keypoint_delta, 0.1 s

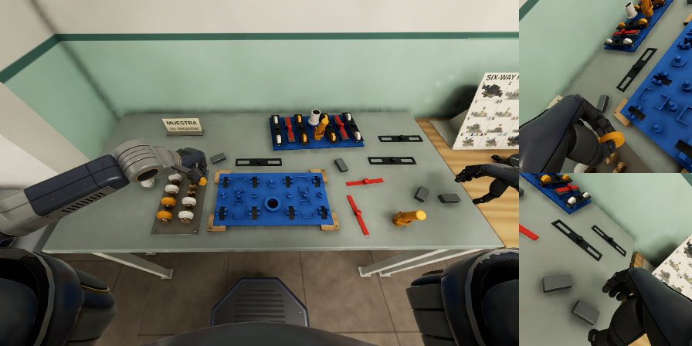R 655 526 305, 0 100 0, -4 0 100, 61, tips 15 9 124, 21 85 125, 4 85 125, -12 86 122, -27 87 109. L -188 507 343, -1 100 0, -33 0 -94, 9, tips 14 -33 124, 21 -56 127, 3 -58 126, -12 -49 122, -28 -51 109. Base. Head 0 55. Camera 1447, 0 82 57, 100 0 0

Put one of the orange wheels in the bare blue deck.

R500500501500501495499501504t500500500i500500500m500500500r500500500 L540497506500499514505499492t504479492i499516494m501506497r500499500l500499500 B500500500 E500500
